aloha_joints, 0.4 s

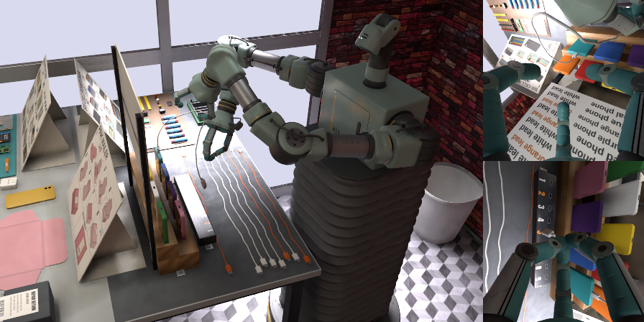R joints 95 66 -94 137 81 -67 125, 475 -201 207, 56 37 -74, 78 -52 34, 0, tips 0 -3 146, 8 5 147, -8 4 146. L joints 94 -15 -52 65 -139 110 147, 502 -252 370, 12 -56 -82, -23 79 -57, 62, tips 0 38 141, 34 -19 141, -34 -20 140. Torso joints 368. Base. Camera 1031 943 1116, -41 -70 -59, -87 49 3
[1.634, -0.256, -0.903, 1.140, -2.426, 1.913, 2.569, 0.43, 0.000, 0.038, 0.141, 0.034, -0.019, 0.141, -0.034, -0.020, 0.140, 1.666, 1.146, -1.637, 2.385, 1.413, -1.171, 2.179, 0.00, 0.000, -0.003, 0.146, 0.008, 0.005, 0.147, -0.008, 0.004, 0.146, 0.368, 0.000, 0.000, 0.000]

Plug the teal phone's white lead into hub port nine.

[1.737, -0.253, -0.947, 1.092, -2.394, 1.976, 2.477, 0.44, 0.000, 0.039, 0.141, 0.033, -0.019, 0.141, -0.033, -0.019, 0.141, 1.644, 1.221, -1.657, 2.322, 1.466, -1.127, 1.915, 0.00, 0.000, 0.004, 0.142, -0.004, -0.002, 0.141, 0.001, 0.000, 0.141, 0.368, 0.000, 0.000, 0.000]
